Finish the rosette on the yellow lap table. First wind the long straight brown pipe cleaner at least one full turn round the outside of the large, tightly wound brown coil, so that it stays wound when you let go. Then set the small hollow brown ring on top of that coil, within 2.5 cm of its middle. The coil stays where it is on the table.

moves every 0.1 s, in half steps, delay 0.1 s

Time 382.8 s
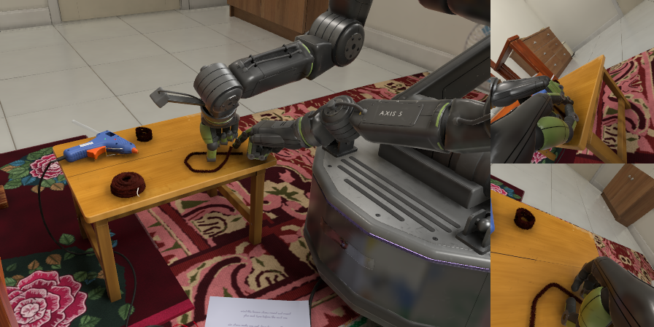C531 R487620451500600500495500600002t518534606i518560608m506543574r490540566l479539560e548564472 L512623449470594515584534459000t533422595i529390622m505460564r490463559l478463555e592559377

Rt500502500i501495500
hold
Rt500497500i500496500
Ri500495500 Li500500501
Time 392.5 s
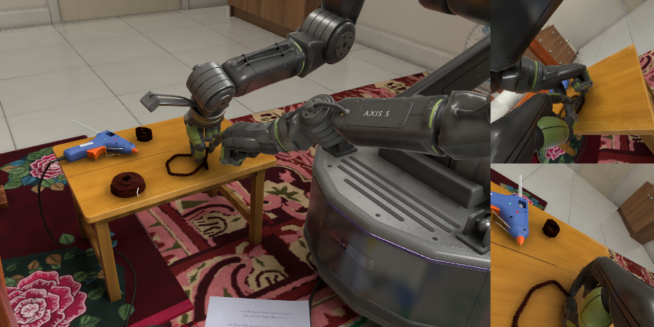C531 R480620450500600500476500597000t518534607i519550608m507545563r490543556l478542551e543563474 L499615431470594515584534459000t533422595i528390621m505460564r490463559l478463555e583551362

L504502516
L507500519
L514498520
L521496520
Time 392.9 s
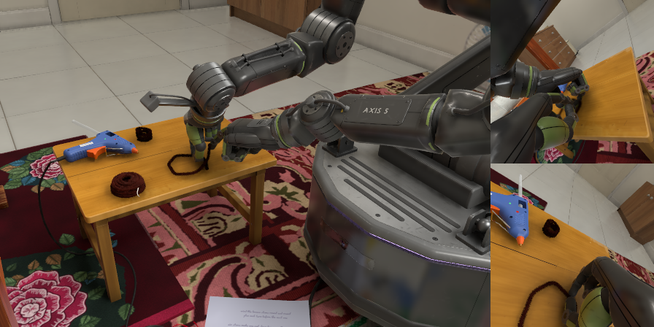C531 R480620450500600500476500597000t518534607i519550608m507545563r490543556l478542551e543563474 L501614434470594515585534459000t533422595i528390621m505460564r490463559l478463555e583552363

L526494518
L529492512
L526492507
L519496503
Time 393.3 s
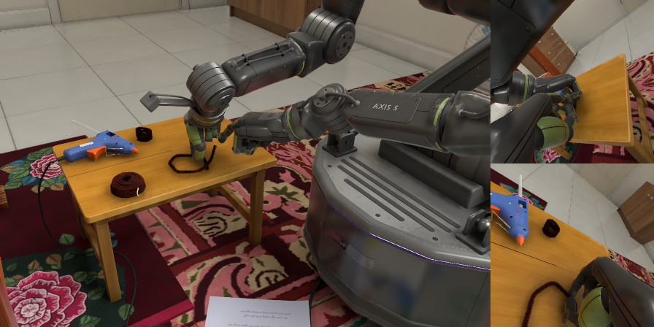C531 R480620450500600500476500597000t518534607i519550608m507545563r490543556l478542551e543563474 L506612438470594515584534459000t533422595i528390621m505460564r490463559l478463555e587554363

hold
hold
hold
R502480495 L502480495
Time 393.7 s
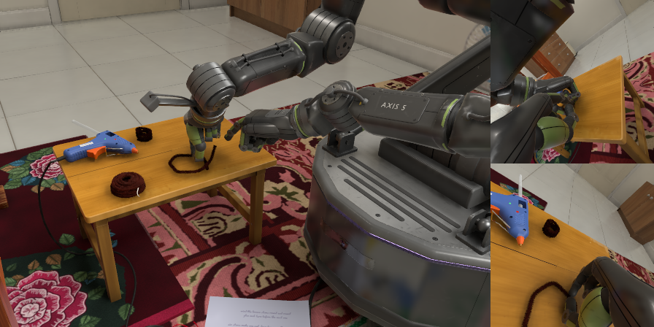C531 R480620450500600500476500597000t518534607i519550608m507545563r490543556l478542551e543563474 L508612438470594515585534459000t533422595i528390621m505460564r490463559l478463555e588554362

R502458488e493498505 L506458489e490482465
R500446478501496502500 L516442474e494474447
R498444473500490500500 L526438462e504472434
R498446462500482500500 L537444442e523470422
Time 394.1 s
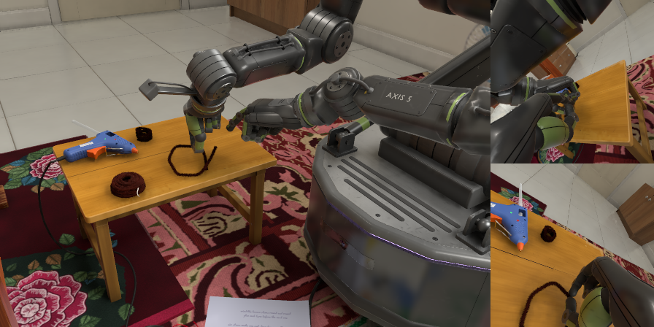C531 R480613447500600500475499597000t518534607i519550608m507545563r490543556l478542551e542563474 L509604435469594515584534459000t533422595i528390621m505460564r490463559l478463555e587551356

R498452458500476500500 L547456428e538468416
R494460453500470500500 L546464426e544466420
R490470454500466500500 L543470434e542466432
R487482456500464500500 L535474443e535468443
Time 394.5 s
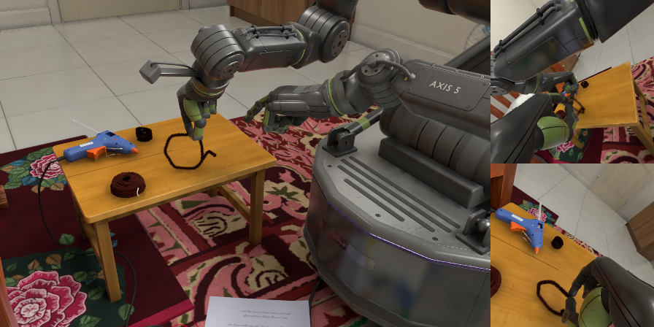C531 R479601437500600500456500590000t518534607i519550608m507545563r490543556l478542551e538561472 L519592419469594515584534459000t533422595i528390621m505460564r490463559l478463555e596543336

R486490460500464500500 L530478451e531470453
R487494468500470500500 L522484463
R491496478500478500500 L516488474
R496500489498488501500 L510494487
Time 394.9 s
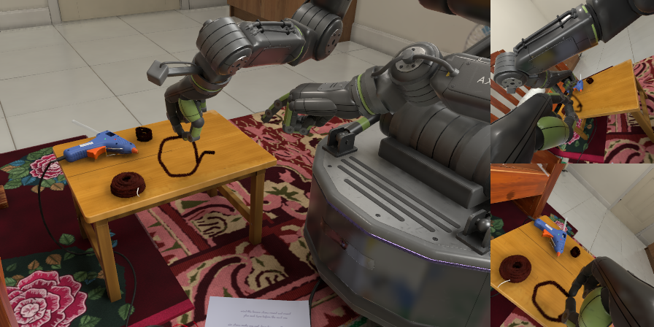C531 R476598429500600501436499577000t518534607i519550608m507545563r490543556l478542551e536560472 L525588409470594515584534459000t533422595i528390621m505460564r490463559l478463555e603539328

hold
R500502500
hold
hold
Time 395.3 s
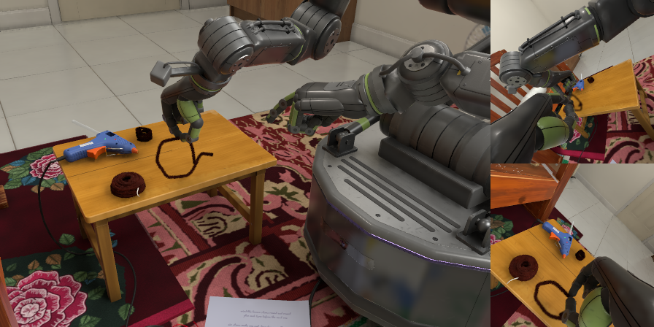C531 R476598428499600500433500574000t518534607i519550608m507545563r490543556l478542551e536560472 L526587408470594515585534459000t533422595i528390621m505460564r490463559l478463555e603538328

hold
hold
L500502500
hold
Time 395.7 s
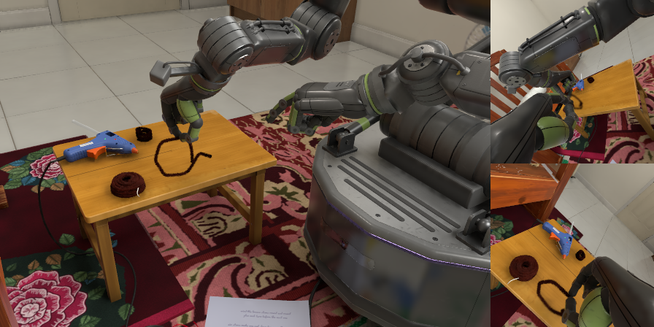C531 R476598428499600500433500575000t518534607i519550608m507545563r490543556l478542551e536560472 L526587408470594515585534459000t533422595i528390621m505460564r490463559l478463555e603538328

R496502495500498500500
R486500482500494500500
R477500470500492500500
R473500464500490500500
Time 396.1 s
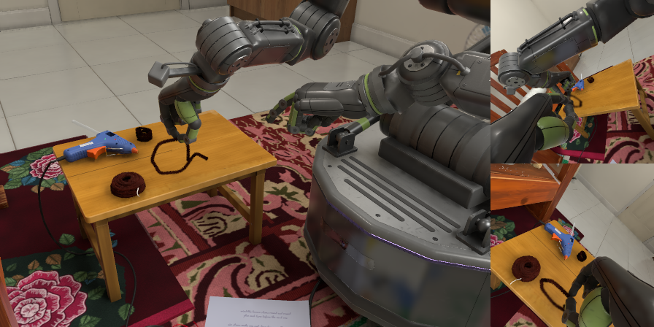C531 R474598425500600500431500573000t518534607i519550608m507545563r490543556l478542551e534559469 L526587408470594515585534459000t533422595i528390621m505460564r490463559l478463555e603538328

R469500461500490500500
R464502465
R462508470500496500500
R463512476
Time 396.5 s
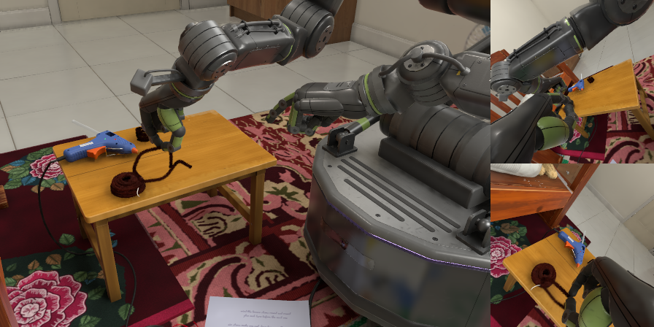C531 R467598417500600501427499569000t518534607i519550608m507545563r490543556l478542551e529555462 L526587408470594515585534459000t533422595i528390621m505460564r490463559l478463555e603538328

R468514480498500501500
R483518490
R494520500
R496512506
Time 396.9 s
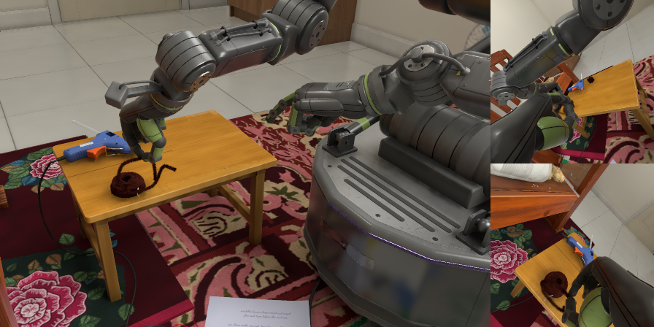C531 R461602414500600500427500568000t518534607i519550608m507545563r490543556l478542551e526553458 L526587408470594515585534459000t533422595i528390621m505460564r490463559l478463555e603538328

R494506511
R491502514
R488502518
R486502519
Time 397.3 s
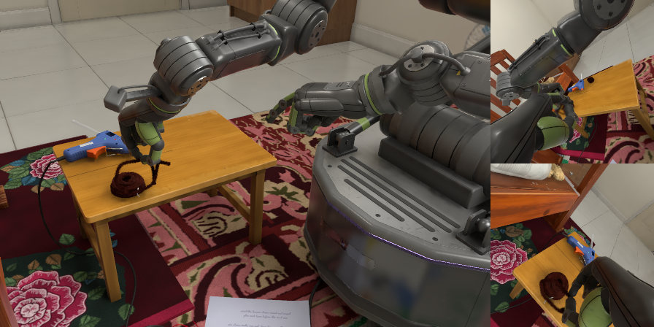C531 R460603416500600500427500568000t518534607i519550608m507545563r490543556l478542551e526553460 L526587408470594515585534459000t533422595i528390621m505460564r490463559l478463555e603538328

R488504518
R488506518
R486508519
R485512521
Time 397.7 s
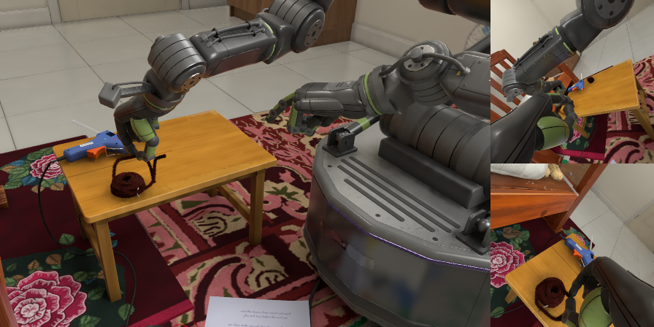C531 R457603420500600500427500568000t518534607i519550608m507545563r490543556l478542551e525553462 L526587408470594515585534459000t533422595i528390621m505460564r490463559l478463555e603538328

R486514519
R488516518
R488516518
R489516515
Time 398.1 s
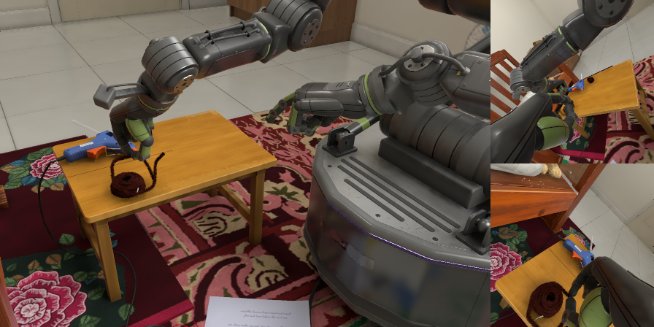C531 R454606424500600500427500568000t518534607i519550608m507545563r490543556l478542551e524553464 L526587408470594515585534459000t533422595i528390621m505460564r490463559l478463555e603538328

R492514512
hold
R499504503
hold
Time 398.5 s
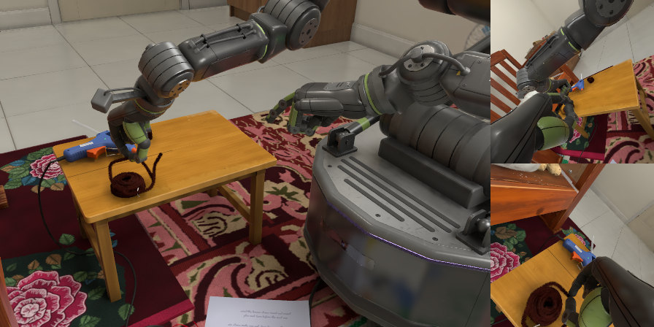C531 R452608426500600500427500568000t518534607i519550608m507545563r490543556l478542551e524553464 L526587408470594515585534459000t533422595i528390621m505460564r490463559l478463555e603538328

hold
R502500495
R505498491
R510496487e497496497
R513494484e498498494
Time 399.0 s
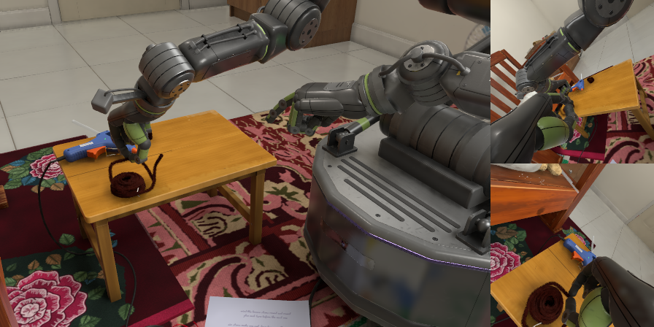C531 R453608424500600500427500568000t518534607i519550608m507545563r490543556l478542551e524553463 L526587408470594515585534459000t533422595i528390621m505460564r490463559l478463555e603538328

R512494482
R510496483
R508498488
R505500491
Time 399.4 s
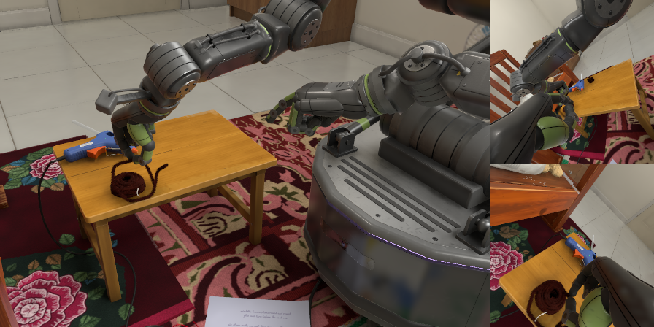C531 R456606421500600500427499568000t518534607i519550608m507545563r490543556l478542551e524553462 L526587408470594515585534459000t533422595i528390621m505460564r490463559l478463555e603538328

R503502497
R502502499
hold
hold
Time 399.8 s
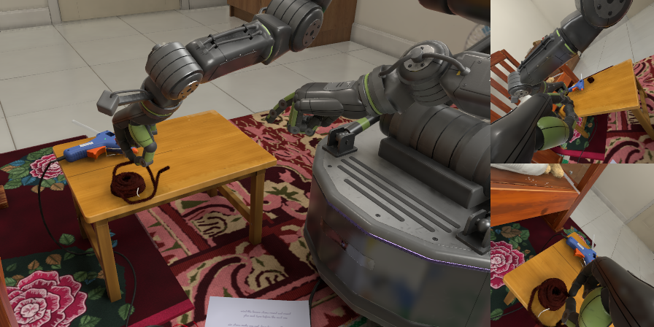C531 R456606420500600500427500568000t518534607i519550608m507545563r490543556l478542551e524553461 L526587408470594515585534459000t533422595i528390621m505460564r490463559l478463555e603538328

R497504503
R494508507
R492510512
R491512514
R491512514
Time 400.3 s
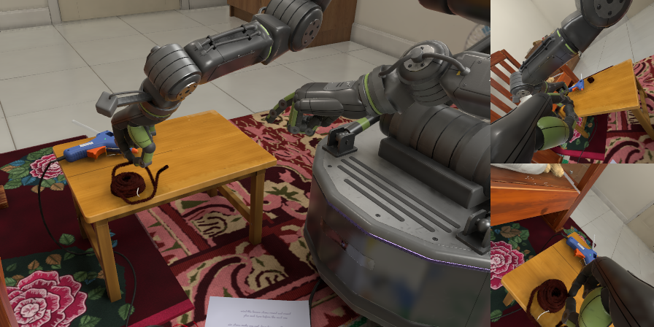C531 R455608421500600500427500568000t518534607i519550608m507545563r490543556l478542551e524553462 L526587408470594515585534459000t533422595i528390621m505460564r490463559l478463555e603538328

R490510513
R490508513
R488508513
R490506513
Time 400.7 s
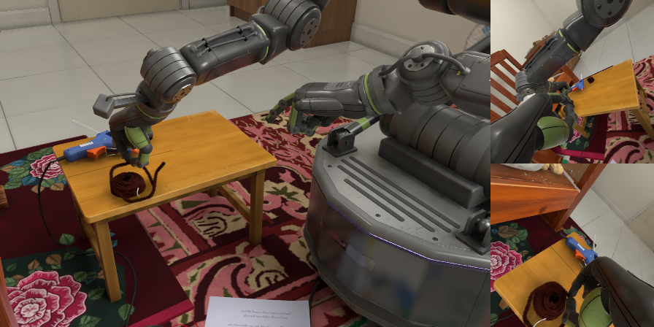C531 R453610424500600500427500568000t518534607i519550608m507545563r490543556l478542551e523553463 L526587408470594515585534459000t533422595i528390621m505460564r490463559l478463555e603538328

R492504512
hold
R499502503
hold
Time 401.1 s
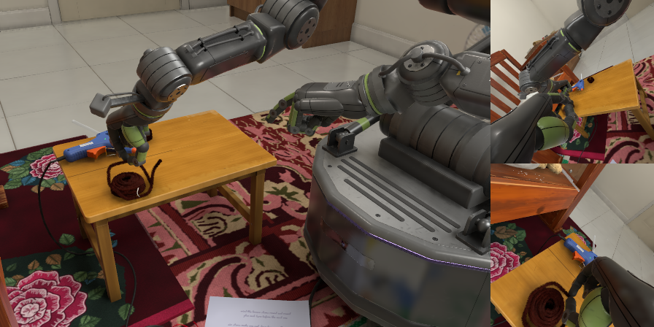C531 R451610426500600500427500568000t518534607i519550608m507545563r490543556l478542551e523553464 L526587408470594515585534459000t533422595i528390621m505460564r490463559l478463555e603538328

hold
R497506503
R496510506
R495512509
R493514509
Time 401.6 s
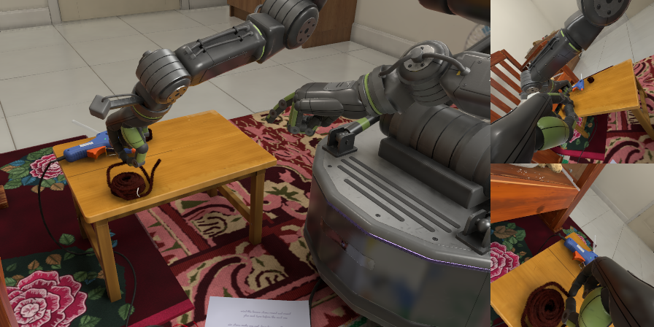C531 R451611427500600500427500568000t518534607i519550608m507545563r490543556l478542551e523552464 L526587408470594515585534459000t533422595i528390621m505460564r490463559l478463555e603538328

R493516509
R494514507
R496512506
R497510503
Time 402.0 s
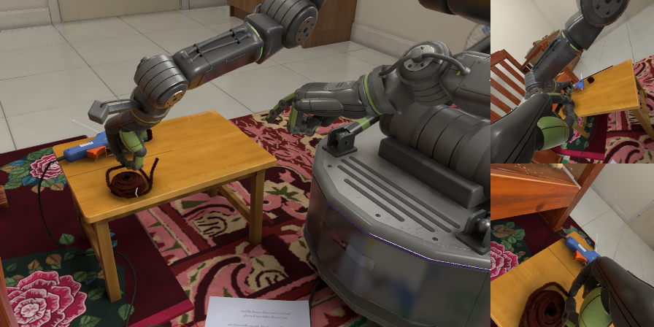C531 R449614428500600500427500568000t518534607i519550608m507545563r490543556l478542551e522552464 L526587408470594515585534459000t533422595i528390621m505460564r490463559l478463555e603538328

hold
hold
hold
Rt500508496i501494496m500500501r500500501
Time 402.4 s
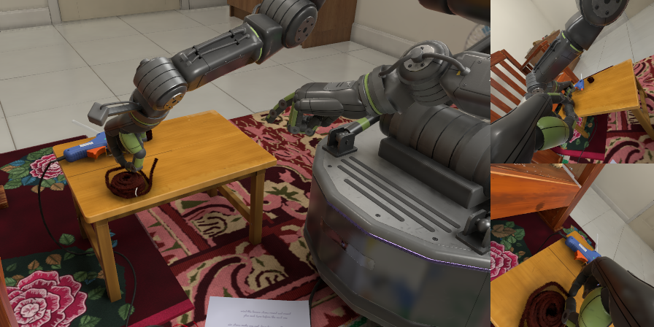C531 R449615428500600500427500568000t518534607i519550608m507545563r490543556l478542551e522552464 L526587408470594515585534459000t533422595i528390621m505460564r490463559l478463555e603538328

Rt500504498i500501498m500498503r501498503l500499501
R499502503t499500499i499508500m500499506r500498506l501499504
Rt500498499i499510499m499499509r500499505l501498505
Rt500497500i499509500m499500508r500499503
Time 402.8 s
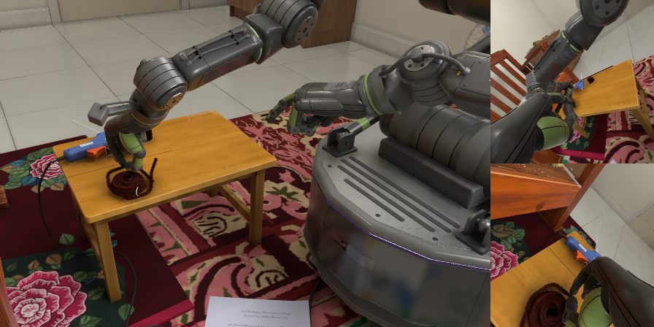C531 R449615429500600500427500568001t518535606i518557608m507543569r490541561l479541554e522552464 L526587408470594515585534459000t533422595i528390621m505460564r490463559l478463555e603538328

Ri499505500r500500502
Rt500499500i500501500r500500502l500500502
R500502500r500500502l500500502
Ri500499500r500500502
R499500503r500500502l500500502
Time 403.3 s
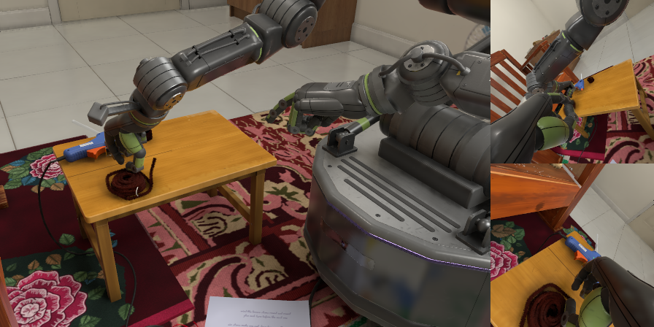C531 R449615429500600500427500568005t518532606i518562608m506543574r490540564l478540558e522552464 L526587408470594515585534459000t533422595i528390621m505460564r490463559l478463555e603538328

R498498505r500500502
R498494505
R498488505l501499501
R498476507
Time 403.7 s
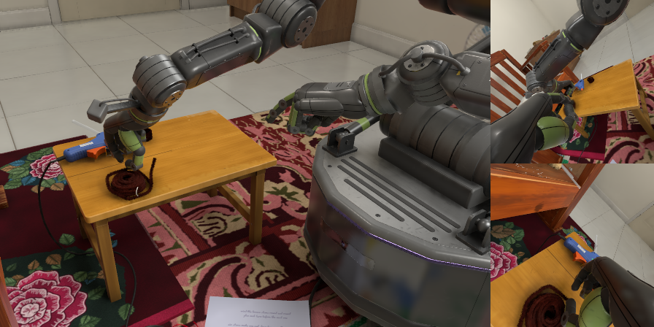C531 R449614429500600500427500568005t518532606i518562608m506543574r490540566l478540559e522552465 L526587408470594515585534459000t533422595i528390621m505460564r490463559l478463555e603538328

R499466509
R498456512
R499458513
R499466513
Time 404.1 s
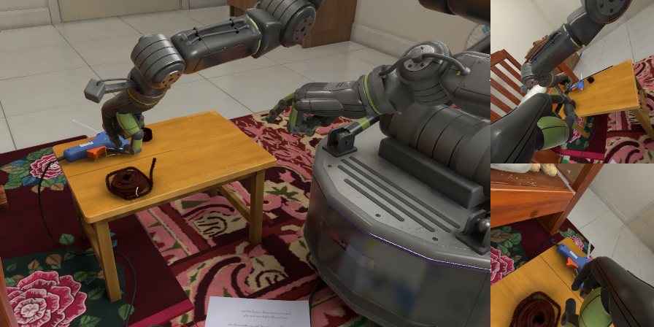C531 R448604432499600500427500568005t518532606i518562608m506543574r490540566l479539560e522553469 L526587408470594515585534459000t533422595i528390621m505460564r490463559l478463555e603538328

R497478510
hold
hold
hold
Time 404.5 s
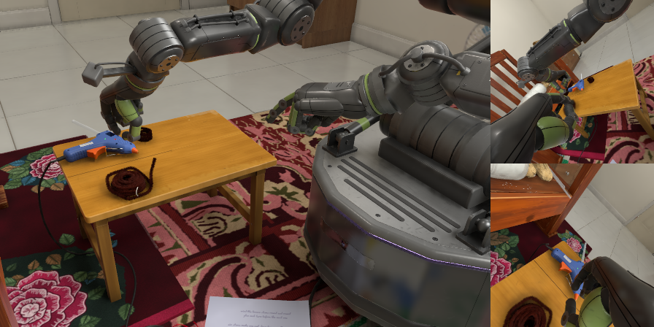C531 R448601433500600500427500568005t518532606i518562608m506543574r490540566l479539560e521553470 L526587408470594515585534459000t533422595i528390621m505460564r490463559l478463555e603538328

Rt500499501i500501502m500501501
Rt500493509i499510511m500501510
Rt500479517i501525517m499515535
Rt501465516i504537513m498537547
Rt500467509i506532505m501558538
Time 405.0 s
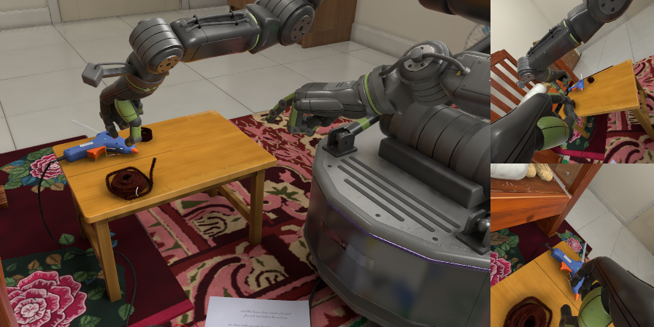C531 R448601433500600500427500568045t518512623i518587625m505556609r490540566l479539560e521553470 L526587408470594515585534459000t533422595i528390621m505460564r490463559l478463555e603538328

Rt498476500m501544516
Rt497488498i503506499m502528502
Rm501511500
hold
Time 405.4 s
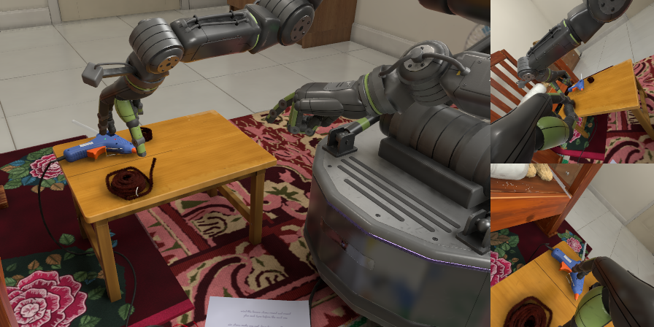C531 R448601433500600500427500568096t516488623i524606624m506604625r490540566l479539560e521553470 L526587408470594515585534459000t533422595i528390621m505460564r490463559l478463555e603538328

Rm500502500
R501500513t500512502i500489501m500489500
R502498532499500498500i500488501e497502531
R500496554t500513501i500488500m500489500
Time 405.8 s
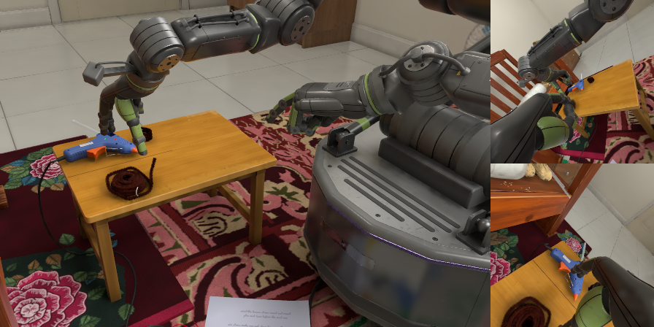C531 R448601436500600500427500568085t515496625i524596626m506597626r490540566l479539560e521553473 L526587408470594515585534459000t533422595i528390621m505460564r490463559l478463555e603538328

R501492573497500497500t500510500i500490500m500489500
R502492585t500509500i500489500m500489500
R500492588497500497500t500510500i500495500m500489500
R502494585497500497500t500503500i500496500m500495500
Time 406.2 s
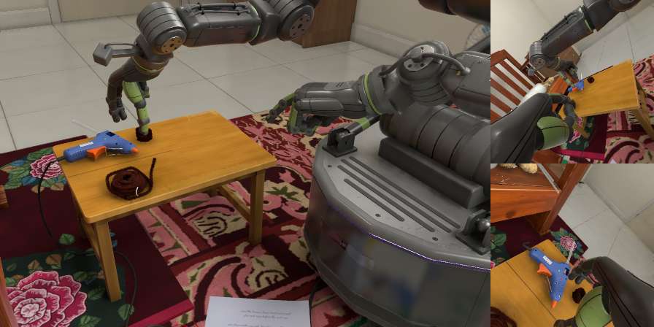C531 R448599452502600498427503568061t515508625i524584626m506584626r490540566l479539560e524554487 L526587408470594515585534459000t533422595i528390621m505460564r490463559l478463555e603538328

R503494583497500497500t500502500i500497500m500497500
R501504566499500496500t500502500
R499522541
R501536519t500500499m500499500
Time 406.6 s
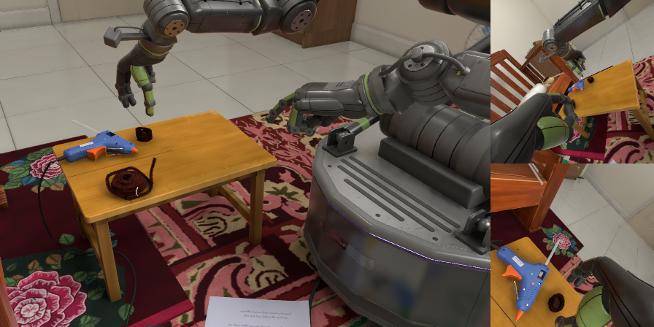C531 R448600466504600496427505568055t515511625i524581626m506582626r490540566l479539560e526554497 L526587408470594515585534459000t533422595i528390621m505460564r490463559l478463555e603538328

R501536508t500505499i500497500m500496499r500500499l500500499
R501528502t500501500i500500499m500500499r500499500
Ri500501500m500501500r500499500
Rr500500501
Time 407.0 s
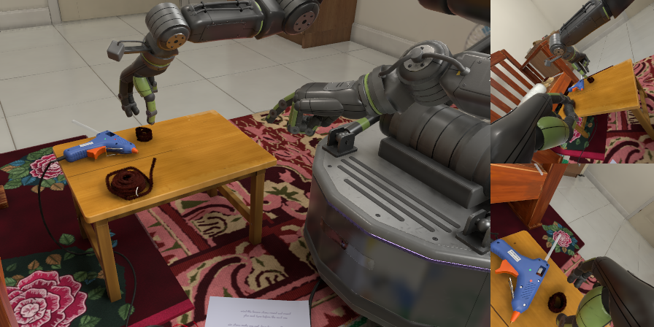C531 R449605467504600497427505568052t515513624i524580625m506580625r490540566l479539559e527554496 L526587408470594515585534459000t533422595i528390621m505460564r490463559l478463555e603538328

Rr500501500l500500501
hold
R501512497
R502530495e499500498
R504542494
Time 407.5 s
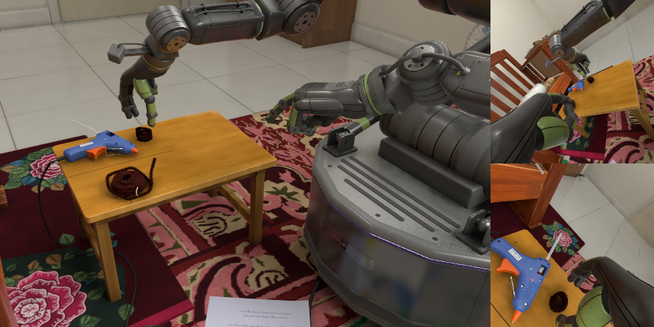C531 R449608466504600497427505568054t515512625i524582626m506581625r490540566l479539560e528555496 L526587408470594515585534459000t533422595i528390621m505460564r490463559l478463555e603538328

R502542499
R500532500
R500516500
hold
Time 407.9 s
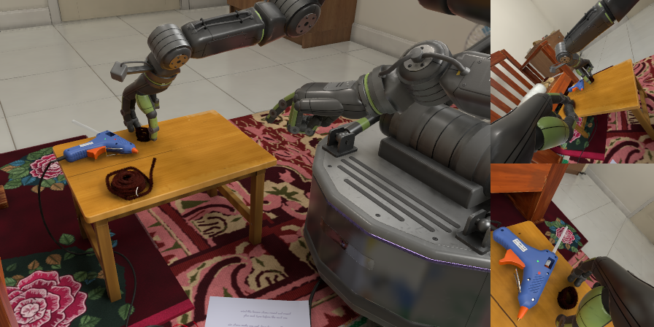C531 R449614466504600497427505568054t515512625i524582626m506581625r490540566l479539560e528555494 L526587408470594515585534459000t533422595i528390621m505460564r490463559l478463555e603538328

hold
hold
Rt500511500i500488500m500488500
Rt500504500i500498500m500498500r500500499l500500499
Rt500503500i500497500m500496500r500499500
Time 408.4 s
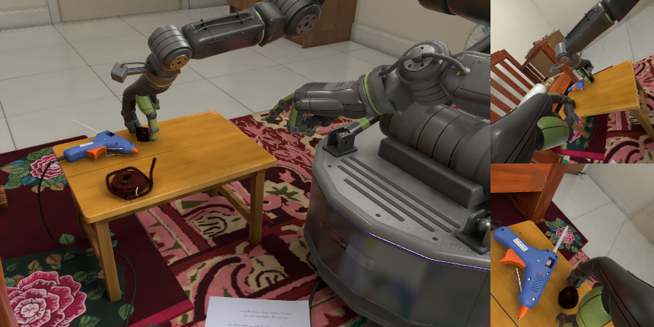C531 R449614466504600497427505568041t515519625i524575626m506575626r490541566l479539560e528555494 L526587408470594515585534459000t533422595i528390621m505460564r490463559l478463555e603538328

Rt500504500i500495500m500495500
Rt500504500i500494500m500494500
Rt500505500i500495500m500495500l500500501
Rt500504499i500497499m500498499r500501500l501500500
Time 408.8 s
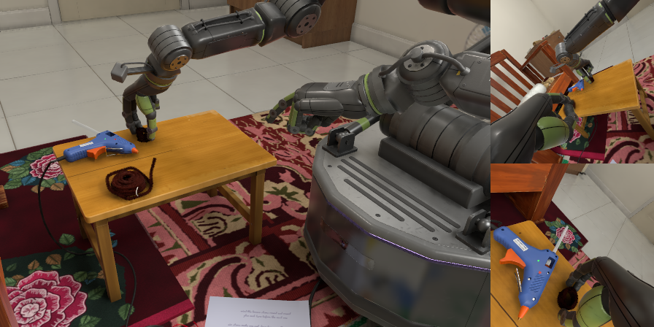C531 R449614466504600497427505568034t515522625i524571626m506571626r490540566l478539559e528555494 L526587408470594515585534459000t533422595i528390621m505460564r490463559l478463555e603538328

Rt500507499i500496499m500496499r500501498l501501498
R501488502r500500497
R501464502t500505499r500500497l500500497
R500444496t500504499r500500497l500500498
R500436485t500503499l500500498
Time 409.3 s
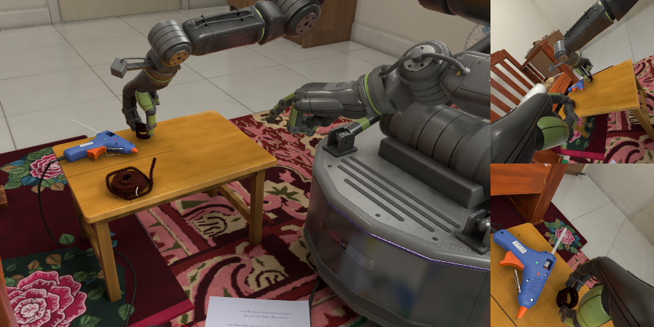C531 R449609466504600497427505568029t515525624i524569625m506569625r490540563l479539557e528555496 L526587408470594515585534459000t533422595i528390621m505460564r490463559l478463555e603538328

R501446465t500502500r500501498
R502464441t500501500m500499500r500501500l500501500
R505482421i500499500l500500501
R505492414r500500502l500500502
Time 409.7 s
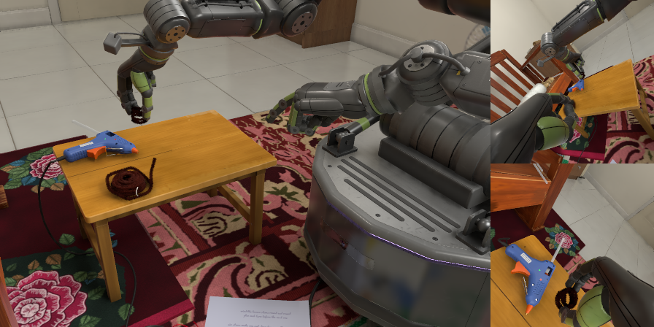C531 R450599456504600497427505568030t515523624i524568625m506569625r490541561l479540555e525555488 L526587408470594515585534459000t533422595i528390621m505460564r490463559l478463555e603538328

R505494410t500501500e480494435
R506494407e482490432
R505494410r500500501l501500501e485488431
R504496408e486484426
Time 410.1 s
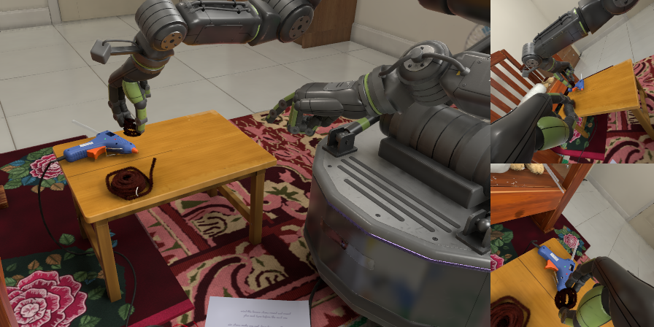C531 R451597437504600497427505568031t515523625i524568625m506569625r490541563l478540557e521553473 L526587408470594515585534459000t533422595i528390621m505460564r490463559l478463555e603538328

R504500419r500500501
R504506434
R502518456
R501530480
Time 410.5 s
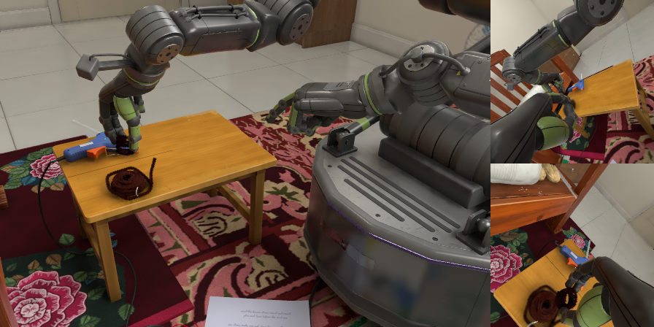C531 R452597421504600497427505568031t515523625i524568625m506569625r490541564l479540558e520550461 L526587408470594515585534459000t533422595i528390621m505460564r490463559l478463555e603538328

R500530496l500499501
hold
hold
hold
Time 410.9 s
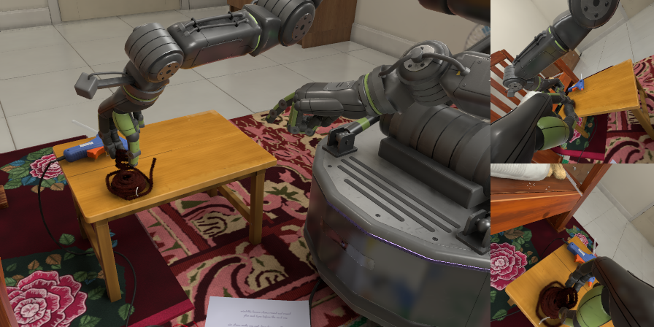C531 R452602419504600497427505568031t515523625i524568625m506569625r490541564l479539559e520550460 L526587408470594515585534459000t533422595i528390621m505460564r490463559l478463555e603538328

R501516502
R501528502
R500534500r500500501
R500528500
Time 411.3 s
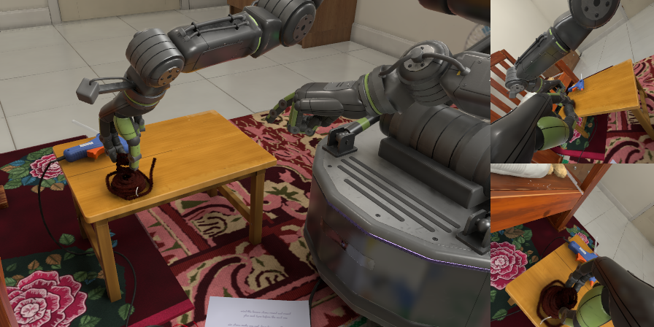C531 R452604419504600497427505568031t515523625i524568625m506569625r490541564l479539559e521550460 L526587408470594515585534459000t533422595i528390621m505460564r490463559l478463555e603538328

R500518500
hold
hold
hold
